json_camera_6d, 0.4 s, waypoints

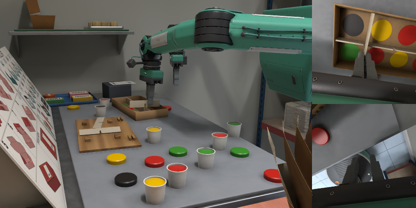R 87 -96 1369, 0 97 24, -4 -24 97, 24. L -25 -12 1200, -6 98 20, -44 -21 87, 2. Base. Camera 332, 0 -97 -23
{"right": {"position": [0.087, -0.096, 1.369], "rotation": [-0.999, 0.012, -0.036, -0.037, -0.236, 0.971], "gripper": 0.024}, "left": {"position": [-0.025, -0.012, 1.200], "rotation": [-0.895, 0.039, -0.445, -0.442, -0.207, 0.872], "gripper": 0.002}, "base": [0.000, 0.000, 0.000]}

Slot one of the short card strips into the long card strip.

{"right": {"position": [0.087, -0.096, 1.369], "rotation": [-0.999, 0.012, -0.036, -0.037, -0.236, 0.971], "gripper": 0.024}, "left": {"position": [-0.027, 0.003, 1.202], "rotation": [-0.896, 0.099, -0.432, -0.444, -0.207, 0.872], "gripper": 0.000}, "base": [0.000, 0.000, 0.000]}
